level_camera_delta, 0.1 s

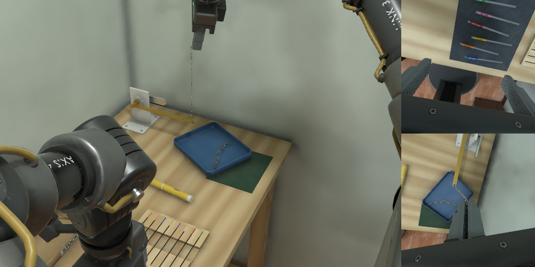R -7 463 982, -15 96 25, -2 -26 97, 3. L -123 607 413, 0 100 0, 44 0 90, 110. Camera 760, 0 59 81, 100 0 0

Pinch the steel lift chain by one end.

R500504500500500500501 L500500500
